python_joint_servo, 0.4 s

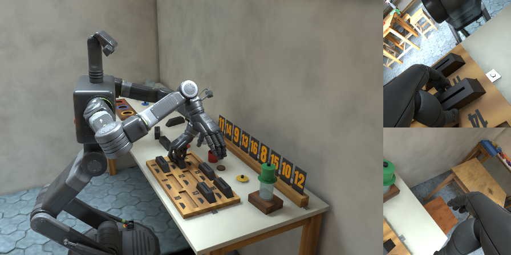R joints 124 80 -97 107 -116 102 -107, 426 -505 290, 1 1 -100, 57 -82 0, 96, tips 15 -12 123, 21 106 124, 4 106 125, -13 107 122, -28 104 102. L joints 80 -4 -89 64 113 -92 -99, 365 -103 43, -1 1 -100, 98 22 0, 31, tips 15 -23 125, 23 -69 126, 6 -69 125, -10 -43 56, -22 -42 51. Torso joints 267. Base. Camera 150 -1570 850, 17 90 -40, 98 -19 -1
right.servo_j([2.158, 1.403, -1.697, 1.869, -2.023, 1.778, -1.862])
right.gripper.move(0.096)
right.move_thumb(0.015, -0.012, 0.123)
right.move_index(0.021, 0.106, 0.124)
right.move_middle(0.004, 0.106, 0.125)
right.move_ring(-0.013, 0.107, 0.122)
right.move_little(-0.028, 0.104, 0.102)
left.servo_j([1.392, -0.075, -1.562, 1.118, 1.980, -1.607, -1.732])
left.gripper.move(0.031)
left.move_thumb(0.015, -0.023, 0.125)
left.move_index(0.023, -0.069, 0.126)
left.move_middle(0.006, -0.069, 0.125)
left.move_ring(-0.010, -0.043, 0.056)
left.move_little(-0.022, -0.042, 0.051)
torso.move(0.267)
base.move(0.000, 0.000, 0.000)

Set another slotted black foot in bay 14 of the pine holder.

left.servo_j([1.426, -0.050, -1.528, 1.156, 2.002, -1.637, -1.694])
left.gripper.move(0.048)
left.move_thumb(0.015, -0.015, 0.125)
left.move_index(0.024, -0.078, 0.126)
left.move_middle(0.006, -0.078, 0.125)
left.move_ring(-0.010, -0.041, 0.062)
left.move_little(-0.021, -0.040, 0.055)
